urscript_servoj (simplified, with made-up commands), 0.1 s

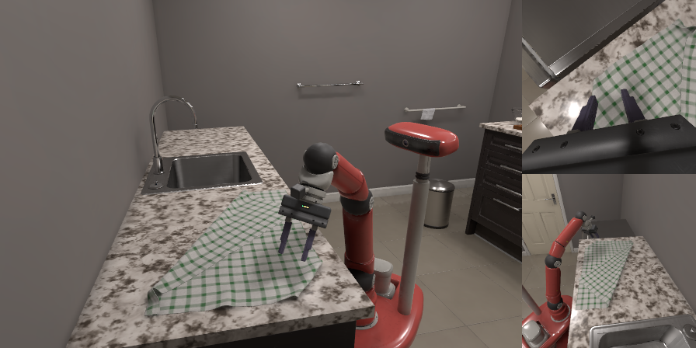R joints -6 11 -8 49 -1 91 -20, 556 -6 996, 49 -5 -87, 27 -94 20, 43. Torso joints 183. Camera 1134 317 1415, -77 -54 -33, -57 82 -3
servoj([-0.1024, 0.1881, -0.1314, 0.8533, -0.0138, 1.5923, -0.3471])
rq_move(156)
set_torso([0.183])

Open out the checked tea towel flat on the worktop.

servoj([-0.1205, 0.1774, -0.1371, 0.8746, 0.0186, 1.6434, -0.1497])
